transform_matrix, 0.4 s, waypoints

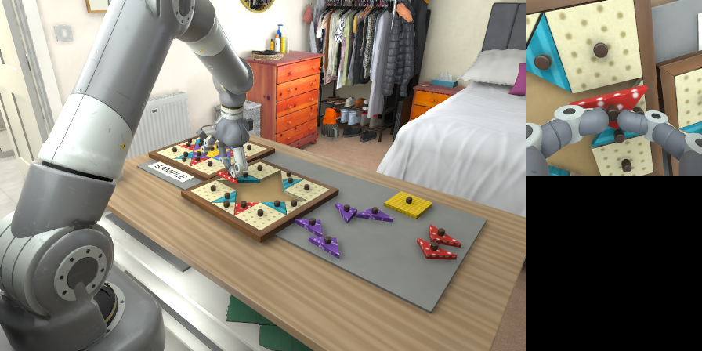R 623 257 71, 4 15 -99, 29 94 16, 8, tips 0 -18 158, 30 116 164, 0 13 160, -30 119 162. Base. Camera -46 -461 533, 67 59 -44, 66 -75 -1
matrix: -0.956 0.291 0.043 0.623 0.294 0.944 0.151 0.257 0.003 0.157 -0.988 0.071; gripper: 0.008; thumb: 0.000 -0.018 0.158; index: 0.030 0.116 0.164; middle: 0.000 0.013 0.160; ring: -0.030 0.119 0.162
base: 0.000 0.000 0.000

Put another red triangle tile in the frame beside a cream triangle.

matrix: -0.956 0.290 0.043 0.624 0.293 0.944 0.152 0.257 0.004 0.158 -0.987 0.051; gripper: 0.005; thumb: 0.000 -0.017 0.157; index: 0.030 0.115 0.164; middle: 0.000 0.011 0.159
base: 0.000 0.000 0.001
